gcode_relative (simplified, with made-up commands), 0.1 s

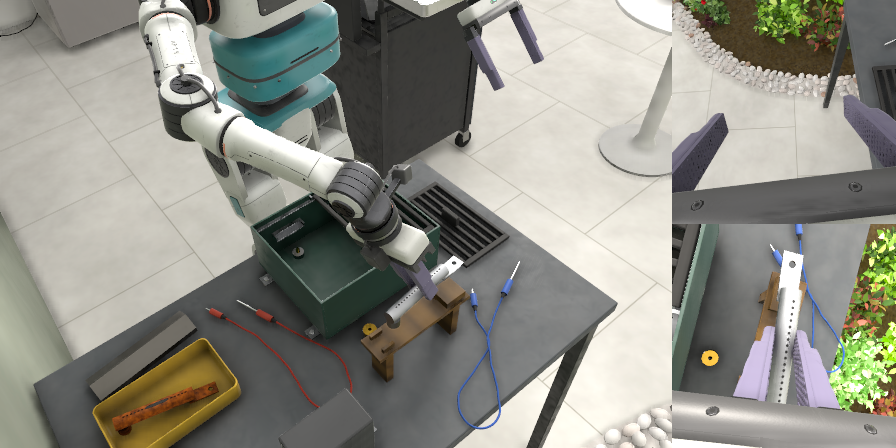R 682 -237 925, 24 30 -92, 97 0 26, 21. L 482 303 991, 67 -2 -75, -3 -100 0, 128. Base. Camera 1049 -707 1718, -53 43 -73, 69 72 -7

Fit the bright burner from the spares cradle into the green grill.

T1 G91 G1 X-8.3 Y-1.8 Z6.4 A0.0 B0.0 C-3.7 S0.0
